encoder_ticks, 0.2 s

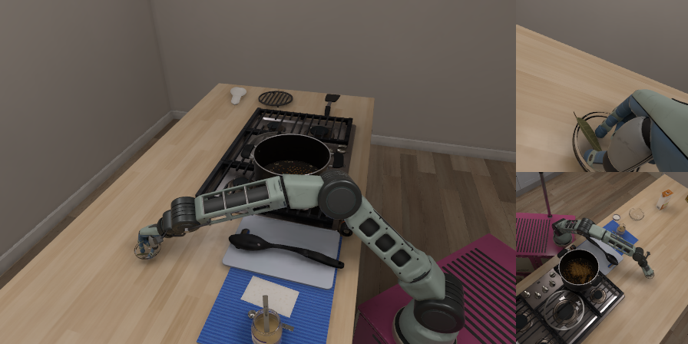R joints 51 41 30 66 137 -33 -123, 985 -570 23, 34 6 -94, 49 -86 12, 9, tips 12 24 104, 13 55 105, 5 37 62, -8 34 56, -18 33 50. Camera 984 215 823, -36 -72 -59, -89 46 -3
2634,2517,2394,2800,3607,1668,647,9,12,24,104,13,55,105,5,37,62,-8,34,56,-18,33,50

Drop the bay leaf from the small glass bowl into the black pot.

2634,2517,2394,2800,3606,1668,648,4,12,27,104,13,50,105,5,37,62,-8,34,56,-18,33,50
